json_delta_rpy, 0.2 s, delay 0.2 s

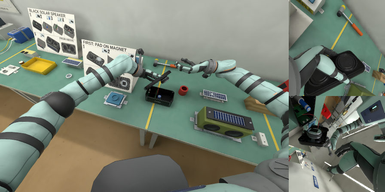R 538 -252 235, 77 64 2, -64 76 9, 45, tips 13 11 105, 18 69 105, 4 69 105. L 538 -156 140, -35 -91 -21, -54 1 84, 80, tips 12 8 104, 17 -85 106, 3 -84 105. Base. Head -8 47. Camera 140 -14 553, 57 -10 -81, -15 -99 2

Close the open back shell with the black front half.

{"right": {"grip": 0.55}, "left": {"grip": 0.81}}
